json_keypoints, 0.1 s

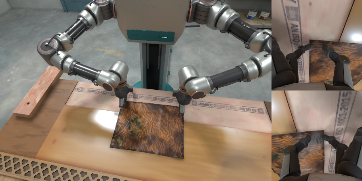R 431 -98 705, 0 0 -100, -100 -3 0, 31, tips 0 -25 145, 23 103 129, 0 24 146, -23 103 129. L 423 207 706, 0 0 -100, 100 2 0, 31, tips 0 25 145, 23 -103 129, 0 -23 147, -23 -103 129. Base. Camera 957 118 1456, -63 -17 -76, -20 98 -6
{"right": {"points": [431.3, -98.0, 825.4, 456.8, -96.8, 705.4, 405.8, -98.3, 705.4], "thumb": [0.0, -25.1, 144.7], "index": [23.0, 102.6, 129.2], "middle": [0.0, 23.7, 146.3], "ring": [-23.0, 102.6, 129.2]}, "left": {"points": [422.7, 206.3, 825.6, 448.3, 207.2, 705.6, 397.6, 206.0, 705.5], "thumb": [0.0, 24.9, 144.8], "index": [23.0, -102.8, 129.0], "middle": [0.0, -23.5, 146.7], "ring": [-23.0, -102.7, 129.0]}, "base": [0.0, 0.0, 0.000]}

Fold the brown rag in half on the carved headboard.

{"right": {"points": [431.3, -98.2, 822.5, 456.4, -97.0, 702.5, 406.4, -98.4, 702.5], "thumb": [0.0, -24.0, 144.7], "index": [23.0, 102.8, 129.0], "middle": [0.0, 22.0, 146.2], "ring": [-23.0, 102.9, 128.9]}, "left": {"points": [423.8, 206.4, 822.5, 449.3, 207.3, 702.5, 398.7, 206.1, 702.4], "thumb": [0.0, 24.7, 144.8], "index": [23.0, -102.3, 129.6], "middle": [0.0, -24.0, 146.8], "ring": [-23.0, -102.4, 129.2]}, "base": [-0.2, 0.0, 0.000]}
